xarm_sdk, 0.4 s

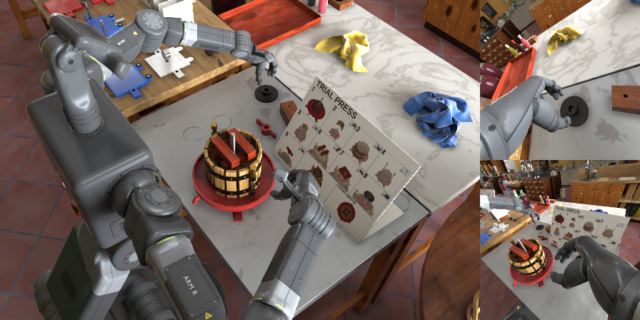R 320 -258 301, -17 65 -74, 97 26 1, 27, tips 15 26 125, 23 67 125, 6 68 125, -10 40 66, -21 39 60. L 691 268 86, 3 -10 -99, -96 -28 0, 48, tips 14 -15 125, 24 -79 126, 6 -78 126, -10 -40 66, -22 -39 59. Base. Camera -122 -719 1185, 36 51 -78, 81 -58 0
right.set_servo_cartesian([319.5, -257.9, 301.0, 179.3, -42.3, 105.3])
right.set_gripper_position(238)
right.move_thumb(15.4, 25.7, 124.7)
right.move_index(23.2, 67.3, 125.3)
right.move_middle(5.8, 67.9, 125.3)
right.move_ring(-9.8, 40.0, 66.1)
right.move_little(-21.5, 39.2, 59.6)
left.set_servo_cartesian([690.8, 268.1, 86.0, 180.0, -5.8, -73.7])
left.set_gripper_position(422)
left.move_thumb(14.5, -15.5, 124.6)
left.move_index(24.0, -78.5, 125.9)
left.move_middle(6.2, -77.7, 125.8)
left.move_ring(-9.6, -40.4, 65.9)
left.move_little(-21.7, -39.3, 59.3)
base.move(0.0, 0.0, 0.0)

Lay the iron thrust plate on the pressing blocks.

right.set_servo_cartesian([319.3, -256.2, 301.1, 179.5, -42.3, 105.3])
right.set_gripper_position(240)
right.move_thumb(15.2, 25.1, 124.7)
right.move_ring(-9.8, 39.9, 65.9)
right.move_little(-20.7, 38.7, 59.7)
left.set_servo_cartesian([695.4, 270.2, 77.9, 179.9, -4.7, -71.6])
left.set_gripper_position(421)
left.move_thumb(14.6, -15.3, 124.6)
left.move_index(24.0, -78.6, 125.9)
left.move_ring(-9.6, -40.4, 66.1)
left.move_little(-21.6, -39.1, 58.6)
base.move(0.1, 0.0, 0.0)
